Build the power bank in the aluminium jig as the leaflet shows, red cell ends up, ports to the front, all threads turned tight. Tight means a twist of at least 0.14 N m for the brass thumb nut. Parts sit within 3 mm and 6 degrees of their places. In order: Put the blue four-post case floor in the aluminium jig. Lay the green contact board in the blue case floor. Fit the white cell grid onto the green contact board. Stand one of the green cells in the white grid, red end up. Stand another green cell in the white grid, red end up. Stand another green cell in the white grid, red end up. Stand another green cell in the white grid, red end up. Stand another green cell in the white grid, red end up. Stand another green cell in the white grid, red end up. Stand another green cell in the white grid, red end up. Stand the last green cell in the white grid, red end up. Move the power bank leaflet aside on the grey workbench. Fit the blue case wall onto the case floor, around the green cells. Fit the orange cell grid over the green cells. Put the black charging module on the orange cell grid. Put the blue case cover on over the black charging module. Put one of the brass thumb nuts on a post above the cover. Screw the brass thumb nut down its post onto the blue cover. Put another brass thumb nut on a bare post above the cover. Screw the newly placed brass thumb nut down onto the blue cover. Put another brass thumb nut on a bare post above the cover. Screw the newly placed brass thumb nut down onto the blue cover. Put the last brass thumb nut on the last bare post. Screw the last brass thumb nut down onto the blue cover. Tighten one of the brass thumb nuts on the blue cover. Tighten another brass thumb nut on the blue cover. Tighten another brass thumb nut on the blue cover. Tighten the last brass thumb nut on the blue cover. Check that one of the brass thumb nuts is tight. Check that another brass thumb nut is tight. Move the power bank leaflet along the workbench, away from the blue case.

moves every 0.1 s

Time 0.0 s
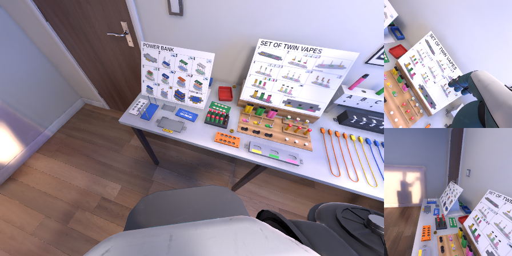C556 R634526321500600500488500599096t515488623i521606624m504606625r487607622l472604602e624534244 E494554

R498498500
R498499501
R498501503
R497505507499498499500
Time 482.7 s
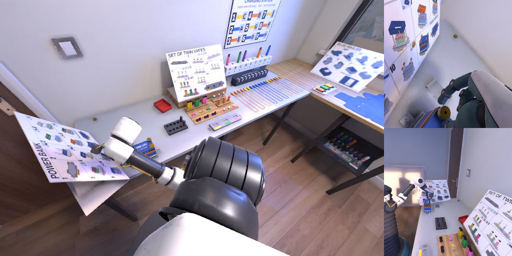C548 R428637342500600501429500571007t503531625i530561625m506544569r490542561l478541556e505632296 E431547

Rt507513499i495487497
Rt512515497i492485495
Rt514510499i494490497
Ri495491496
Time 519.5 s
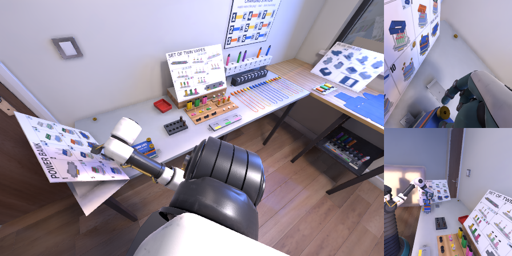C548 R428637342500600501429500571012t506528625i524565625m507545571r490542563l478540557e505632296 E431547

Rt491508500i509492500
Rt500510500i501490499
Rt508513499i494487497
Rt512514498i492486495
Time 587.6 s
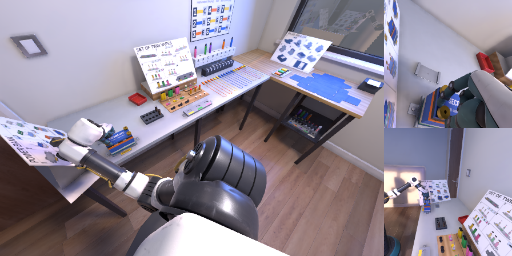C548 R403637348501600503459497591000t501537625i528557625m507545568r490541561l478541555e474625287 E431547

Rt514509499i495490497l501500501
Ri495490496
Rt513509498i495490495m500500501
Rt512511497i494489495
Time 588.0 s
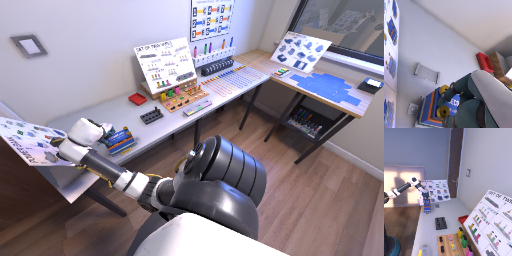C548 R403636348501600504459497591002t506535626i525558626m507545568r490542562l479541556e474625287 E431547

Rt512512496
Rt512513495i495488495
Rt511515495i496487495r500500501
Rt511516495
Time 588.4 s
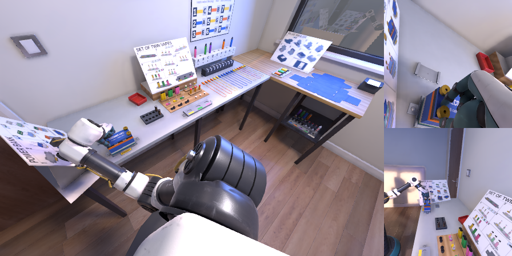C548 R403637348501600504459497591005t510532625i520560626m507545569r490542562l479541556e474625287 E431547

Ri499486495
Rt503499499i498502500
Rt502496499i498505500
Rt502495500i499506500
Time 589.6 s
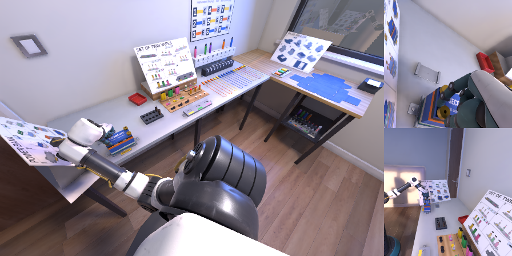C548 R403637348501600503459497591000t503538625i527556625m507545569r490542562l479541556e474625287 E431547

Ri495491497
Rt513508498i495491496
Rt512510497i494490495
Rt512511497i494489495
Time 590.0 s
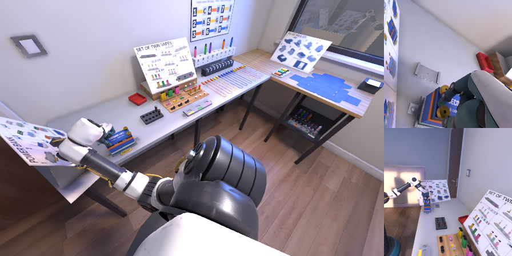C548 R403637348501600504459497591002t506535625i525558626m507545569r490542562l479541556e474625287 E431547

Rt512513496
Rt512514495i496488495
Rt512515495i497487495
hold
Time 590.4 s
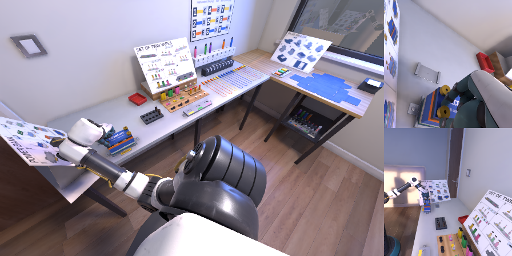C548 R403637348501600503459497591006t511532625i518561626m507545569r490542562l479541556e474625287 E431547

Rt505500500i497502500
Rt503498499i498504500
Rt502496499i498506500
Rt499496500i500504500
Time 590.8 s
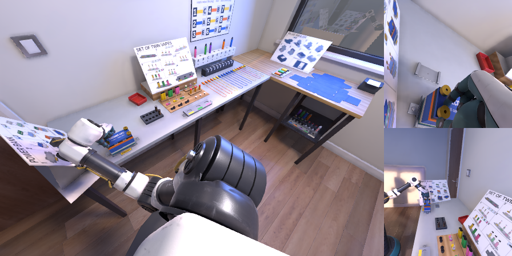C548 R403637348501600503459497591010t515530625i515564626m507545569r490542562l479541556e474625287 E431547

Rt493498500i506502500
Rt487503500i511497500
Rt485507500i513494500
Rt491508500i509492500
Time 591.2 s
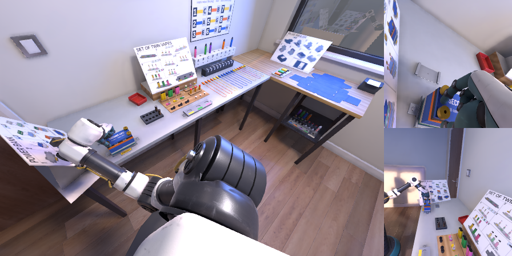C548 R403637348501600503459497591010t503529625i526564626m507545569r490542562l479541556e474625287 E431547

Rt500510500i501490499
Rt510514498i495487496
Rt512515498i492485495
Rt513509499i495490497
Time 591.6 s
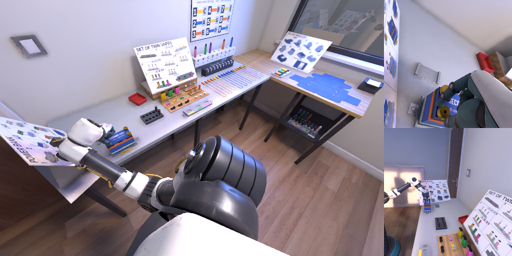C548 R403637348501600503459497591000t503537625i527556625m507545569r490542562l479541556e474625287 E431547

Ri495490497
Rt513509498i495490496
Rt513510497i495489495
Rt513512496i495489495
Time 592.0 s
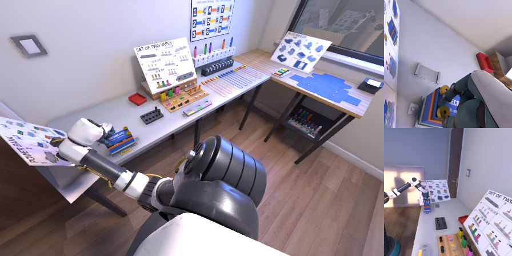C548 R403636348501600504459497591002t505535625i524558626m507545569r490542562l479541556e474625287 E431547

Rt512514495i495488494
Rt512515495
Ri497486495
Rt510517494i500486495
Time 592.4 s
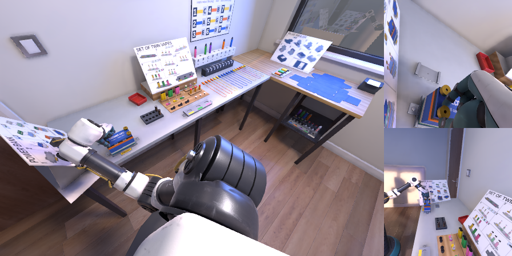C548 R403637348501600503459497591007t512531625i517561626m507545569r490542562l479541556e474625287 E431547

Rt504499499i499502500
Rt502496499i499505500
Rt500495500i499505500
Rt495497500i503503500
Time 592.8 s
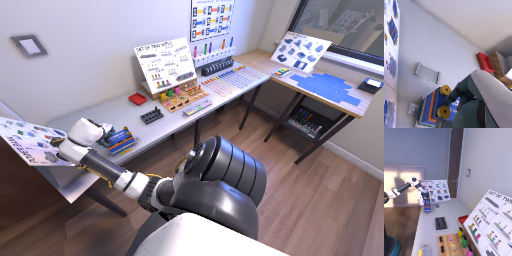C548 R403637348501600503459497591011t516529625i515565626m507545569r490542562l479541556e474625287 E431547

Rt489501500i509499500
Rt485505500i513495500
Rt488507500i512494500
Rt496509500i504492499
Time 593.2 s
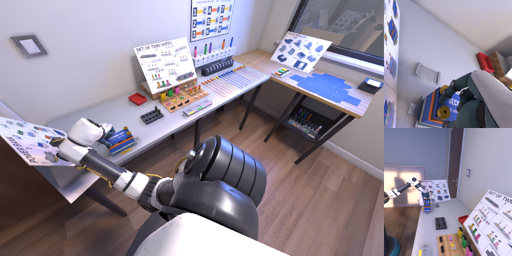C548 R403637348501600503459497591008t501531625i528562626m507545569r490542562l479541556e474625287 E431547

Rt506513499i497488497
Rt512515498i493485495
Rt513509499i494489497
Rt513508499
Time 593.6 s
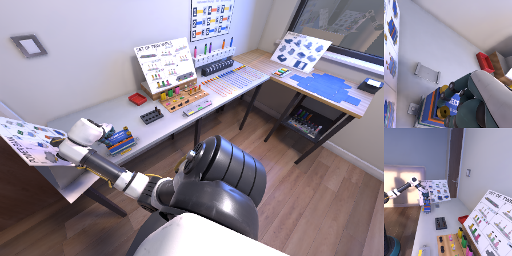C548 R403637348501600503459497591000t503537625i527556625m507545569r490542562l479541556e474625287 E431547

Rt513509498i495490496
Ri495490495
Rt513512497i495489495
Rt513513496i494489495
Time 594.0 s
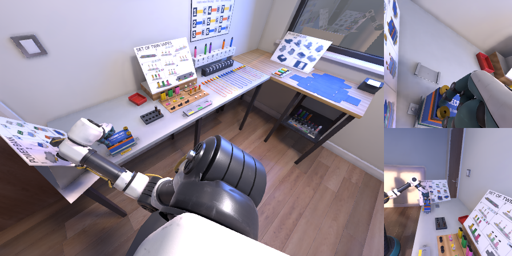C548 R403637348501600504459497591003t506534625i523559626m507545569r490542562l479541556e474625287 E431547

Rt513514495
Ri496487495
Rt511516494
Rt504500499i497502500
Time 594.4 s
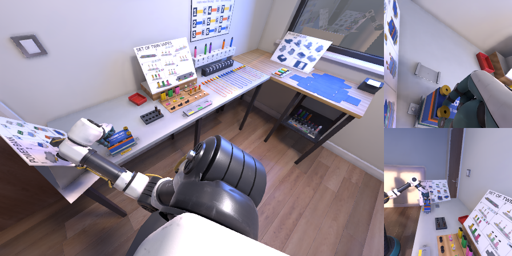C548 R403637348501600503459497591007t514531625i516561626m507545569r490542562l479541556e474625287 E431547

Rt502497499i499504500
Rt501496500i499506500
Rt498497500i502504500
Rt491499500i507501500
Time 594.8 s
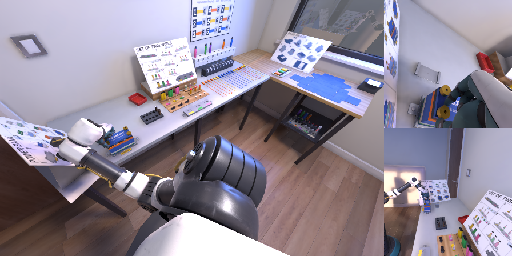C548 R403637348501600504459497591013t516528625i515567626m507545569r490542562l479541556e474625287 E431547

Rt486504500i512496500
Rt486507500i513493500
Rt493508500i508492500
Rt502511499i499490498
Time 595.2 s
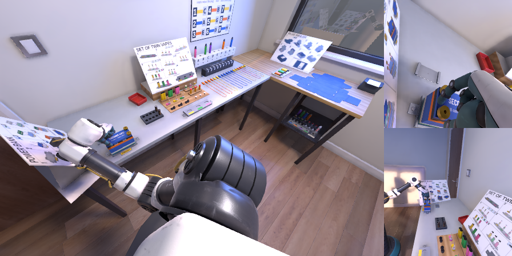C548 R403637348501600503459497591005t500532625i530561626m507545569r490542562l479541556e474625287 E431547

Rt510514499i493486496
Rt512514498i493486495
Rt513509499i495490496
hold
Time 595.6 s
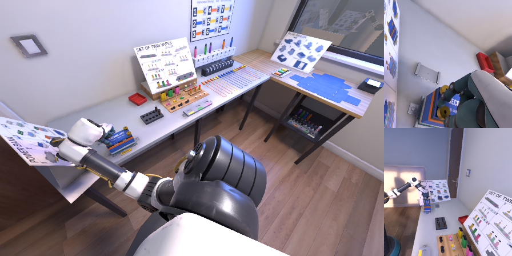C548 R403637348501600504459497591000t504537625i526557625m507545569r490542562l479541556e474625287 E431547

Rt513509498i495490496
Rt513511497i494489495
Rt513512496i494489495
Rt513513495i494488495
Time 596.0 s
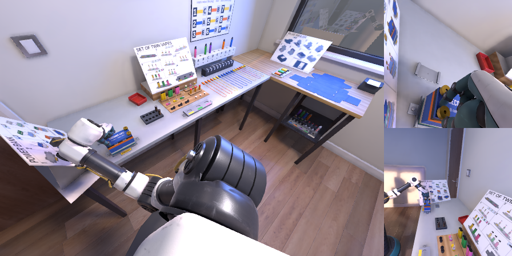C548 R403637348501600504459497591004t507533625i522560626m507545569r490542562l479541556e474625287 E431547

Rt512515495
Rt511516495
hold
Rt503498499i498503500
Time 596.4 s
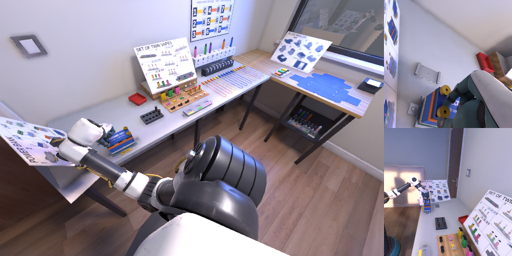C548 R403637348501600503459497591007t514531625i516561626m507545569r490542562l479541556e474625287 E431547

Rt502495499i499506500
Rt500496500
Rt494498500i504503500
Rt488502500i510498500
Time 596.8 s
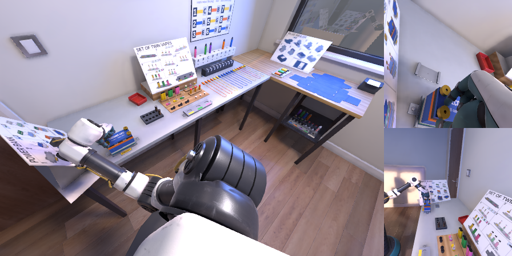C548 R403637348501600504459497591014t514527625i516567626m507545569r490542562l479541556e474625287 E431547

Rt485506500i513494500
Rt489508500i510493500
Rt498510500i503491499
Rt508513499i496488497
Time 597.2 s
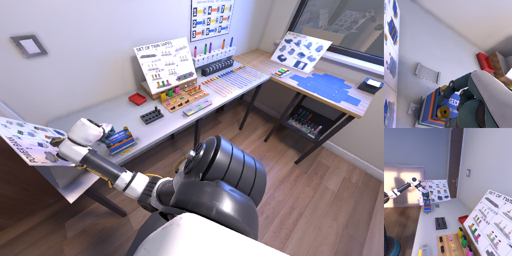C548 R403637348501600503459497591003t500534625i529559626m507545569r490542562l479541556e474625287 E431547

Rt513515498i493485495
Rt513509499i494490497
Rt513508499
Rt513509498i495490496
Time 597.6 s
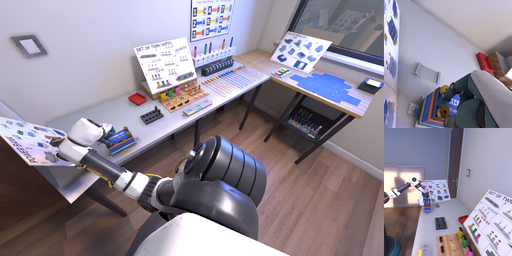C548 R403636348501600504459497591000t504536625i525558626m507545569r490542562l479541556e474625287 E431547

Rt513511497i495489495
Rt513512496i495489495
Rt512513495i495488494
Rt512515495i496487495
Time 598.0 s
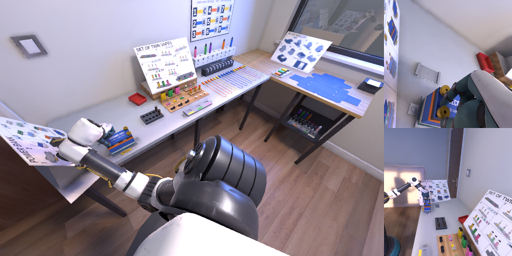C548 R403637348501600504459497591005t509532625i521560626m507545569r490542562l479541556e474625287 E431547

hold
R501498499t509517494
Rt503499499i498502500
Rt502496500i498505500
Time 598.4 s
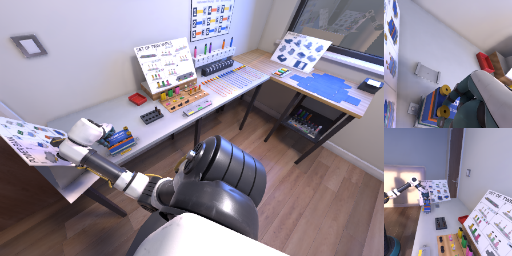C548 R403637348501600503459497591008t515531625i516562626m507545569r490542562l479541556e474625287 E431547

Rt501496500i498505500
Rt497497500i502504500
Rt491500500i509500500
Rt486504500i513496500
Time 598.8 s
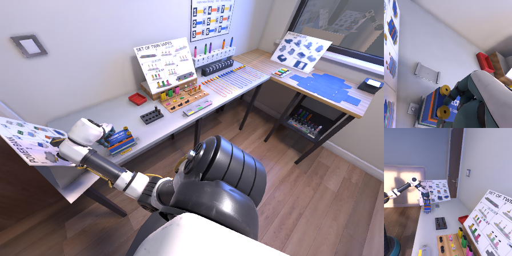C548 R403637348501600503459497591014t512527625i518567626m507545569r490542562l479541556e474625287 E431547

Rt486507500i512493500
Rt494509500i505492499
Rt504512499i498489497
Rt512515498i494486496
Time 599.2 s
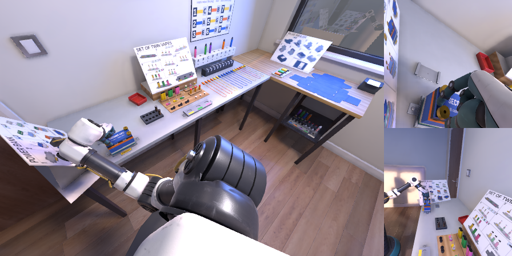C548 R403637348501600503459497591000t501536625i528558625m507545569r490542562l479541556e474625287 E431547

Rt514510499i494489497
Rt513508499
hold
Rt512510497i495489495
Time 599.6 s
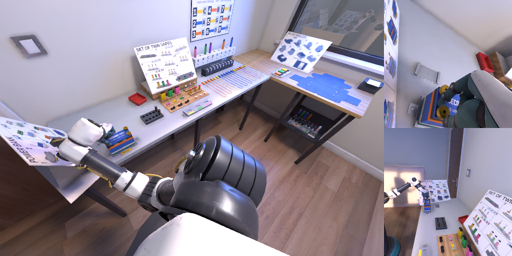C548 R403637348501600504459497591000t505536625i526558626m507545569r490542562l479541556e474625287 E431547

Rt512511497i494489495
Rt513512496
Rt513514495i495488495
Ri496487495
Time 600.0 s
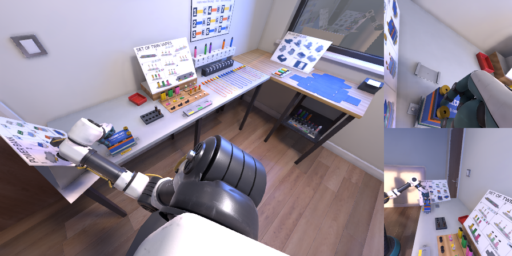C548 R403637348501600504459497591005t509532625i520560626m507545569r490542562l479541556e474625287 E431547

Rt511516495
Rt505500500i497502500
Rt503498500i499504500
Rt502496500i499506500
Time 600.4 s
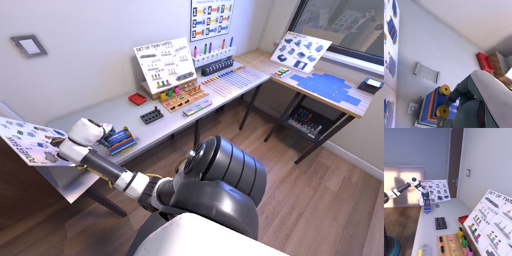C548 R403637348501600504459497591009t514530625i515563626m507545569r490542562l479541556e474625287 E431547

Rt500497500i500504500
Rt494499500i506502500
Rt488503500i512497500
Rt486506500i514493500
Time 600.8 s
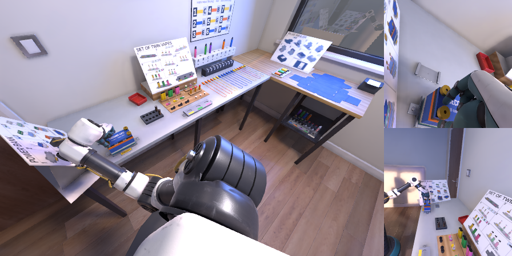C548 R403637348501600503459497591013t509528625i521566626m507545569r490542562l479541556e474625287 E431547

Rt491508499i509492499
Rt500510499i501490498
Rt508514498i494487496
Rt512514498i493486496
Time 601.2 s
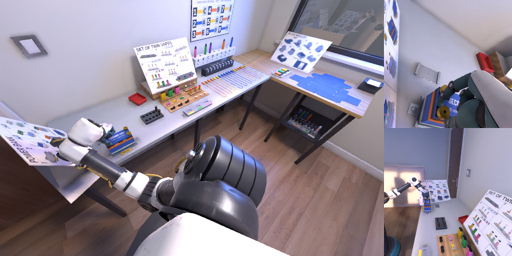C548 R403637348501600503459497591000t502536625i529557625m507545569r490542562l479541556e474625287 E431547

Rt513509499i494490497
hold
Rt513509498i494489495
Rt513511497
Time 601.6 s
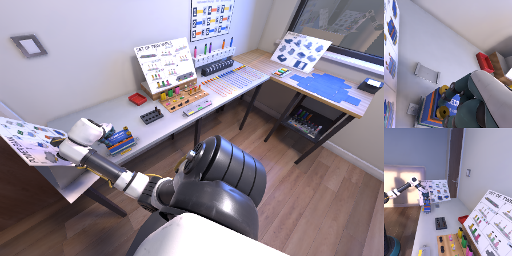C548 R403636348501600504459497591002t506535626i525558626m507545569r490542562l479541556e474625287 E431547

Rt512512496i495488495
Rt511514495i495487495
Rt511515495
Ri497486495
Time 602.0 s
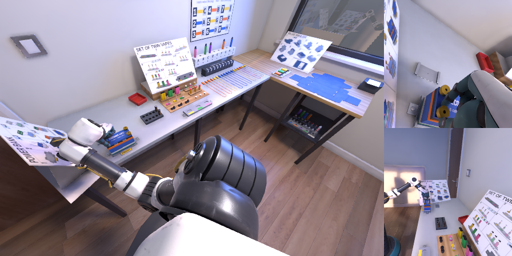C548 R403637348501600504459497591006t512532625i518561626m507545569r490542562l479541556e474625287 E431547

Rt508517494
Rt502499499i498503500
Rt501496499i499506500
Rt500495500
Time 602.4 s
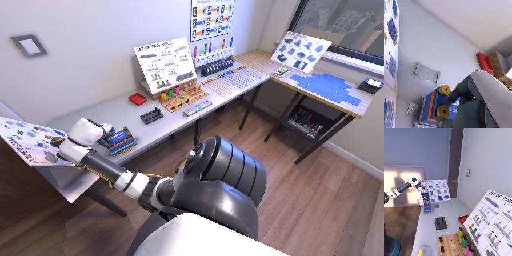C548 R403637348501600503459497591010t515530625i515564626m507545569r490542562l479541556e474625287 E431547

Rt496497500i504503500
Rt489501500i510499500
Rt485505500i513495500
Rt487507500i511493500
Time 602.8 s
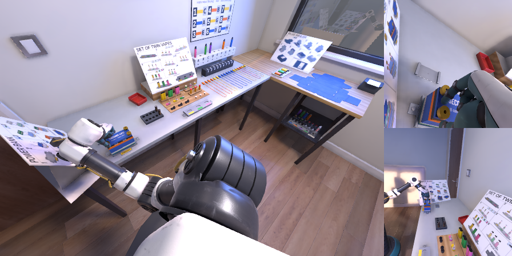C548 R403637348501600503459497591013t509528625i522566626m507545569r490542562l479541556e474625287 E431547

Rt496509500i504492499
Rt506513499i497488497
Rt512515498i493485495
Rt513509499i494490497
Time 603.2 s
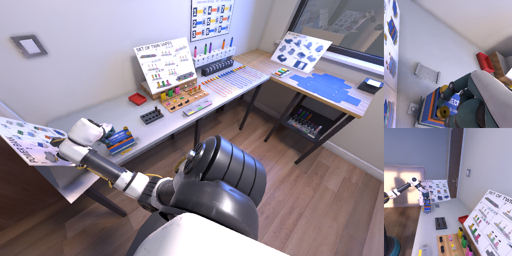C548 R403637348501600503459497591000t503538625i527556625m507545569r490542562l479541556e474625287 E431547

hold
Rt513508498i495490496
Rt512510497i495490495
Rt512511496i495489495
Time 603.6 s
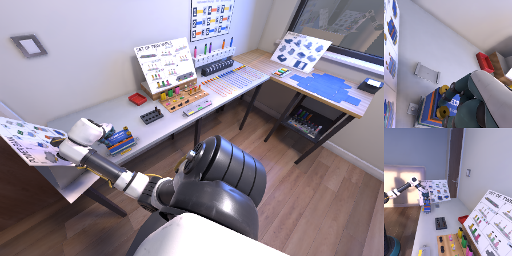C548 R403637348501600504459497591002t506535625i525558626m507545569r490542562l479541556e474625287 E431547

Rt512513496i495488495
Rt512514495i496488495
Ri496487495
Rt510516494i498486495
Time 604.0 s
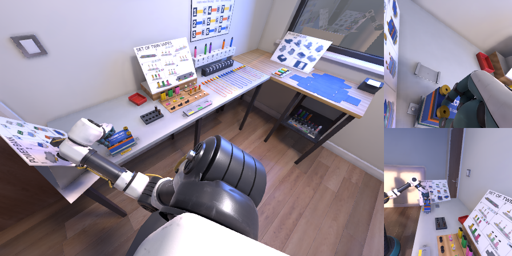C548 R403637348501600503459497591007t512531625i518561626m507545569r490542562l479541556e474625287 E431547

Rt504500500i497502500
Rt503497500i500504500
Rt502496500i499506500
Rt498497500i501504500
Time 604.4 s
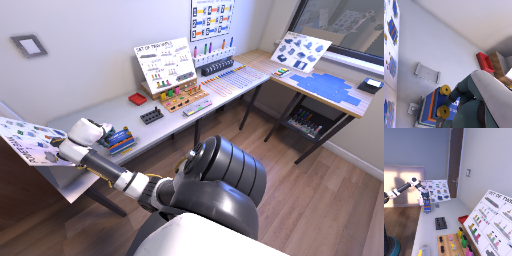C548 R403637348501600503459497591011t516529625i515564626m507545569r490542562l479541556e474625287 E431547

R500499499t491499500i507501500
Rt486504500i512496500
Rt486507500i513493500
Rt493509500i508493500
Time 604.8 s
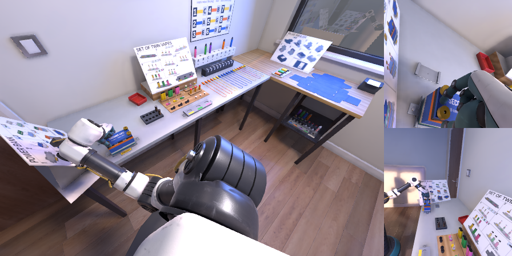C548 R403637348501600503459497591009t503530625i527563626m507545569r490542562l479541556e474625287 E431547

Rt503511499i500490498
Rt510514498i494486496
Rt512514497i493485495
Rt513509499i494490497
